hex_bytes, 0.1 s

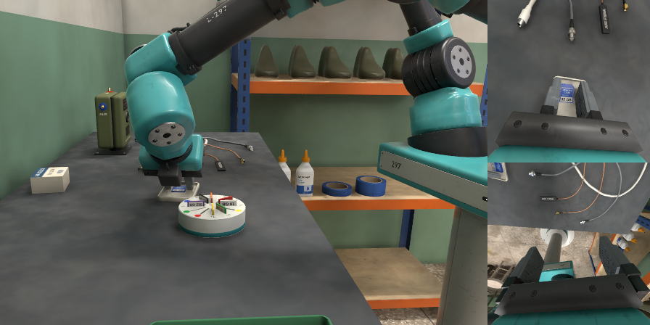R -23 -32 957, 0 100 0, -35 0 94, 94. L -109 220 708, 2 71 70, 100 0 -3, 28. Camera 1046, 1 26 97, 100 -2 0

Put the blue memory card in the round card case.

8008008008008008000007FF7FF8007ED8127F6B4C
